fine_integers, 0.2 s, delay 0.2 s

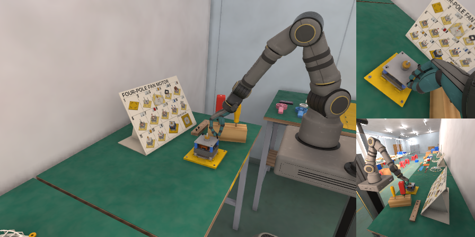R 434 44 105, -17 17 -97, 99 1 -17, 4, tips 13 31 104, 20 48 106, 5 47 105. Base. Camera 139 938 577, 44 -80 -40, -87 -49 1
43394,4365,10470,-20468,-20461,-31,405,1284,3103,10431,2025,4840,10565,485,4696,10463,0,0,0

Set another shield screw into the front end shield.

43506,4327,10278,-20484,-20471,-44,0,1376,3405,10341,1972,4602,10494,585,4696,10463,-7,-12,1
